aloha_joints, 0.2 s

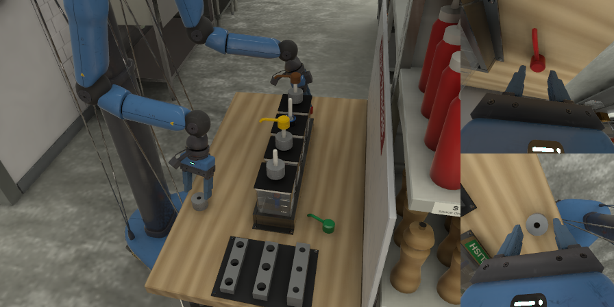R joints 2 -25 106 -15 -84 -75, 253 -280 62, -6 -25 -97, -97 26 0, 63. L joints 6 3 78 1 -61 -1, 520 258 55, 34 3 -94, -8 100 0, 46. Torso joints 826. Base. Camera 656 -1042 920, -26 71 -65, 96 26 -10
[0.102, 0.054, 1.363, 0.011, -1.065, -0.021, 0.49, 0.041, -0.437, 1.845, -0.259, -1.468, -1.313, 0.67, 0.826, 0.000, 0.000, 0.000]

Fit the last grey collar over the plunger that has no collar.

[0.101, 0.055, 1.362, 0.010, -1.065, -0.020, 0.49, 0.042, -0.433, 1.836, -0.259, -1.463, -1.312, 0.67, 0.826, 0.000, 0.000, 0.000]
